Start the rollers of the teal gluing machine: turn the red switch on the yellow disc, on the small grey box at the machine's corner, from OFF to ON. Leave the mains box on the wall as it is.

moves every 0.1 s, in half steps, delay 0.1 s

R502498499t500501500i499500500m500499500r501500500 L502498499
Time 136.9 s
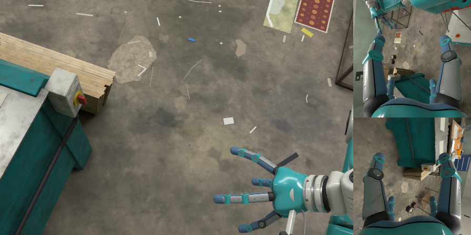C567 R542662282426565518489462592126t500427623i572500623m500572623r428500623e619669317 L477644206560559554554520418126t500573623i573500623m500427623r427500623e457658123

R494502509t500509500i491500500m500491500r509500500
R481508526501498502500t500512500i488500500m500488500r512500500
R465516545501494506500t500511500i489500500m500489500r511500500
R454526562504494510500t500508499i490500499m500490499r510500499
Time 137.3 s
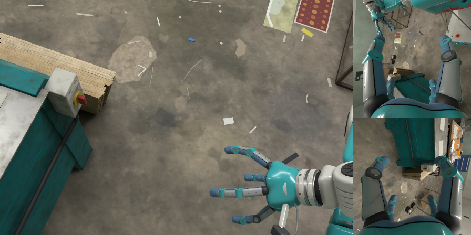C567 R537664287425563517488461591109t500439624i561500624m500561624r439500624e620674317 L477644206560559554554520418126t500573623i573500623m500427623r427500623e457658123

R447534570505494511500t500506500i489500500m500490500r511500500
R447536573506494513500t500505500i489500500m500489500r511500500
R446540571507494515500t500505500i488500500m500488500r512500500
R444542570508494516500t500507500i489500500m500489500r511500500
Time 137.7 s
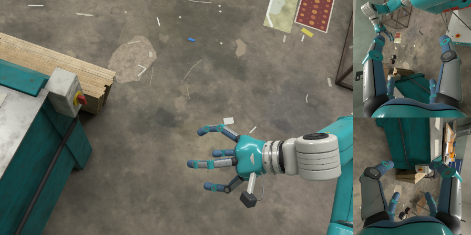C567 R525673303419556515487457589089t500446623i548500623m500549623r452500623e624684316 L477644206560559554554520418126t500573623i573500623m500427623r427500623e457658123

R445544567509496518500t500508500i489500500m500489500r511500500
R445548567509498518500t500508500i494500500m500490500r506500500e506522494
R444550565509498518500t500508500i495500500m500495500r505500500 L502496499
R444550561512498519500t500509500i495500500m500496500r505500500
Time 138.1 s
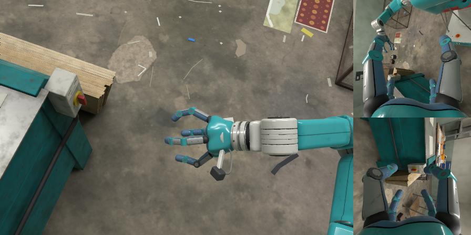C567 R512684318412544516491450586068t500456623i539500623m500537623r461500623e625689315 L477644206560559554554520418126t500573623i573500623m500427623r427500623e457658123

R442550557512498519500t500503500i493500499m500494499r507500499
R440552556512500519500t500512497i479500494m500479494r521500494
R438554555513502520500t500503499i497500499m500497499r503500499
R437554553513502520500t500513497i488500496m500488496r512500496
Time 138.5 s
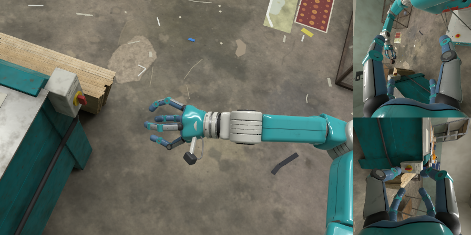C567 R498696331407530520498441581046t500466622i525500621m500525621r475500621e619695317 L477644206560559554554520418126t500573623i573500623m500427623r427500623e457658123

R437556551512502519500t500499502i510500503m500510503r490500503
R437556546512504519500t500498501i509500502m500509502r491500502
R435558543512506519500
R432558542512508516500
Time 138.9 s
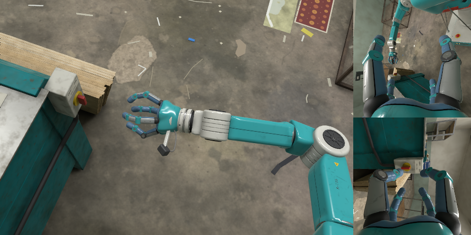C567 R484709342404515524509434575054t500466623i533500623m500533623r467500623e606711315 L477644206560559554554520418126t500573623i573500623m500427623r427500623e457658123

R436554537511510514500
R445548532509510515500
R455540526508508514500
R462530519508508509500
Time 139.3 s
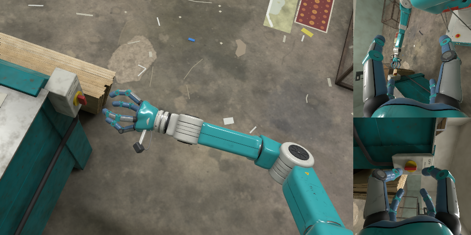C567 R470721350405502532521430568056t500465623i535500623m500535623r465500623e591725309 L477644206560559554554520418126t500573623i573500623m500427623r427500623e457658123

R477518512505506504500
R492506505
hold
hold
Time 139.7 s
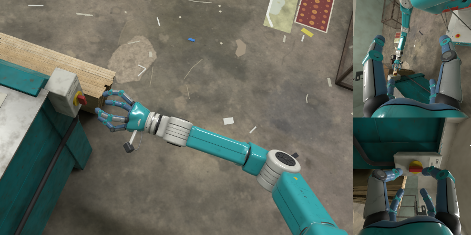C567 R468723351406500534523429566056t500465623i535500623m500535623r465500623e586728307 L477644206560559554554520418126t500573623i573500623m500427623r427500623e457658123

hold
hold
R502494499
R502492499
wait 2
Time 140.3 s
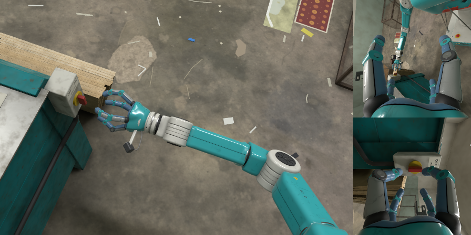C567 R468722351406500534523429567056t500465623i535500623m500535623r465500623e586728307 L477644206560559554554520418126t500573623i573500623m500427623r427500623e457658123

hold
R487492501501500502500t500504500i496500500m500496500r504500500
R469488503
R461488505t500504500i496500500m500496500r504500500
R464490506500502500500t500504500i496500500m500496500r504500500
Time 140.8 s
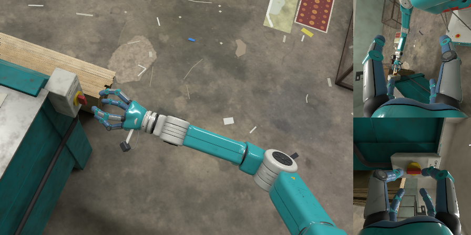C567 R464721352406500534524429566050t500468623i532500623m500532623r468500623e581726308 L477644206560559554554520418126t500573623i573500623m500427623r427500623e457658123

R469494507t500504500i496500500m500496500r504500500
R472498508t500504500i496500500m500496500r504500500
R479494508t500504500i496500500m500496500r504500500
R487494506t500504500i496500500m500496500r504500500
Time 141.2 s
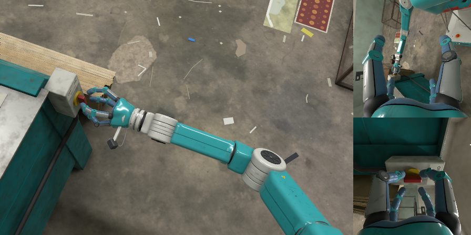C567 R457721354406500535525429566041t500473623i528500623m500528623r472500623e574724308 L477644206560559554554520418126t500573623i573500623m500427623r427500623e457658123

R493496504t500504500i496500500m500496500r504500500
R496498500t500504500i496500500m500496500r504500500
Rt500504500i496500500m500496500r504500500
Rt500504500i496500500m500496500r504500500
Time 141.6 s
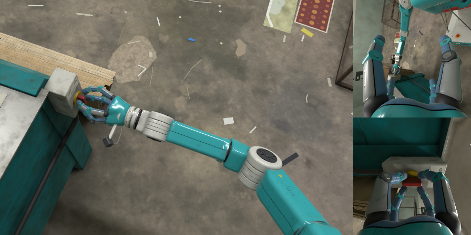C567 R455720354406500534525429566032t500478623i523500623m500523623r477500623e572724308 L477644206560559554554520418126t500573623i573500623m500427623r427500623e457658123

Rt500504500i496500500m500496500r504500500
Rt500504500i496500500m500496500r504500500
Rt500504500i496500500m500496500r504500500
R502496499495500503500t500504500i496500500m500496500r504500500
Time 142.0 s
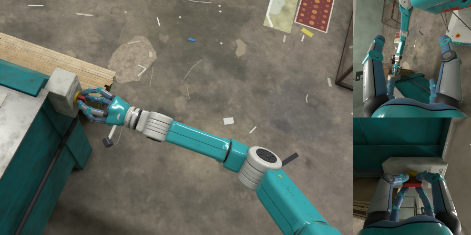C567 R455720354406500535525429566021t500483623i518500623m500518623r482500623e572724308 L477644206560559554554520418126t500573623i573500623m500427623r427500623e457658123

R502496499476500510500t500504500i496500500m500495500r504500500
R501496502454500517500t500499500i495500500m500495500r505500500
R500496500429500525500i501500500m500495500r500500499
R500496500410500533500i500500499m500495500r500500499
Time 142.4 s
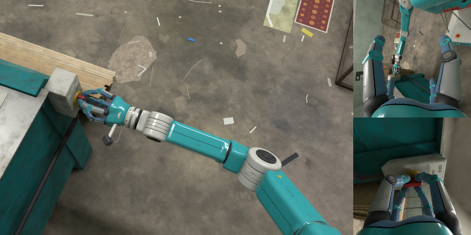C567 R455720355406500534530450581016t500485623i517500624m500514623r483500624e572725307 L477644206560559554554520418126t500573623i573500623m500427623r427500623e457658123

R500496500400500536500t500505499i492500497m500494497r508500497
R500496500398500537500t500513494i480500490m500482489r520500490
R502496499400500536500t500520488i470500481m500473480r529500482
R502496499408500534500t500520487i469500478m500471477r529500479
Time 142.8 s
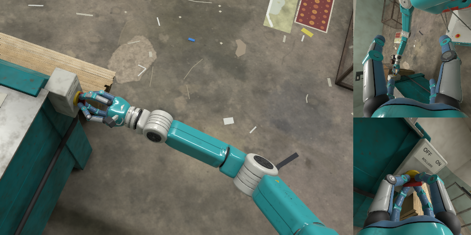C567 R455720355406500534533529590012t500486622i515500623m500512623r486500622e569730302 L477644206560559554554520418126t500573623i573500623m500427623r427500623e457658123

R502496499429502525500r528500480
R502496499451502519500
R502496499476500510500m500472479
hold
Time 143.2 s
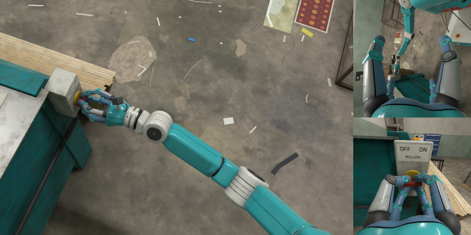C567 R455720355406499535523573565011t500487622i515500623m500512622r487500622e565734297 L477644206560559554554520418126t500573623i573500623m500427623r427500623e457658123

R502496499500500500500
hold
hold
hold
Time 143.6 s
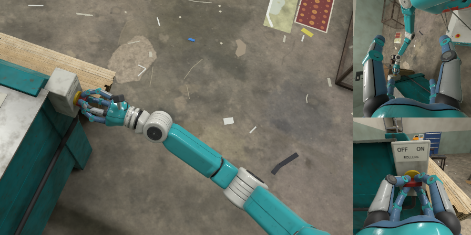C567 R455720355406500534523573564011t500487622i515500623m500512622r487500622e565734296 L477644206560559554554520418126t500573623i573500623m500427623r427500623e457658123

hold
hold
R503496498t500514492i477501486m500480487r521501487
Rt500504498i493500497m500494497r507500497
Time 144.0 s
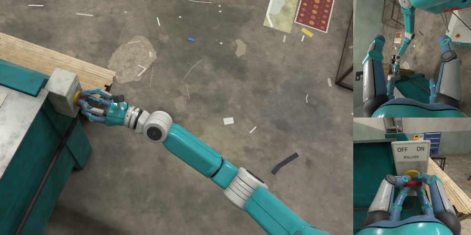C567 R455720355406500534523573564011t500487622i515500623m500512622r487500622e565734296 L477644206560559554554520418126t500573623i573500623m500427623r427500623e457658123

R506496499t500499500i501500500m500501500r499500500
Rt500498500i502500500m500502500r498500500
R508496497t500497500i503500500m500503500r497500500
R511496495t500496499i504500499m500505499r496500499
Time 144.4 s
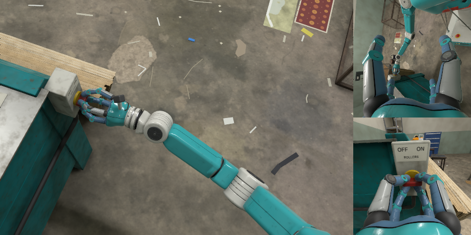C567 R455720355406500534523573564017t500484623i517500623m500514623r484500623e565734296 L477644206560559554554520418126t500573623i573500623m500427623r427500623e457658123

R519496493t500486500i513500500m500516500r486500500
R529496489t500479501i520500500m500523500r479500500
R542496484t500482501r481500501
R556498480
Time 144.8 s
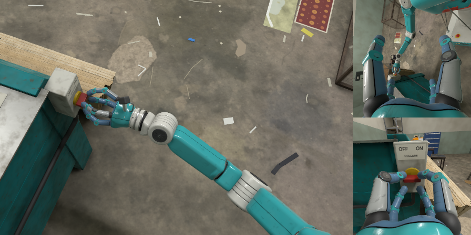C567 R460720353406500534523573564050t500468623i531500623m500531623r469500623e570738294 L477644206560559554554520418126t500573623i573500623m500427623r427500623e457658123

R565496479i505500500e559530485
R565496476e560526484
R559496478e553522483
R549496481e544516484
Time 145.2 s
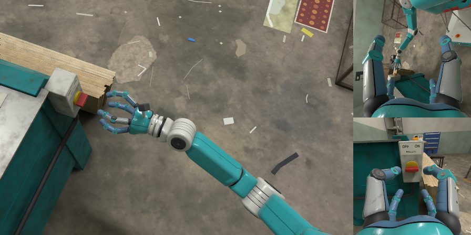C567 R474720348406500534523573564064t500461623i538500623m500539623r461500623e583744290 L477644206560559554554520418126t500573623i573500623m500427623r427500623e457658123

R534498486e531510490
R524496492
hold
R503496498
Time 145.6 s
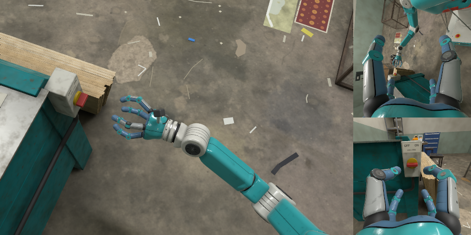C567 R481720345406500534523573564064t500461623i539500623m500539623r461500623e588746288 L477644206560559554554520418126t500573623i573500623m500427623r427500623e457658123

hold
hold
hold
hold
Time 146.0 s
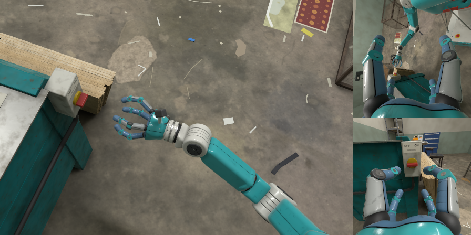C567 R481720345406499534523573564064t500461623i539500623m500539623r461500623e588746288 L477644206560559554554520418126t500573623i573500623m500427623r427500623e457658123

R500498500
hold
R502498499
hold
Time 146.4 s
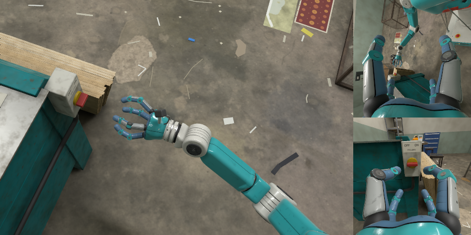C567 R481721345406499534523573564064t500461623i539500623m500539623r461500623e588746288 L477644206560559554554520418126t500573623i573500623m500427623r427500623e457658123

hold
hold
hold
hold
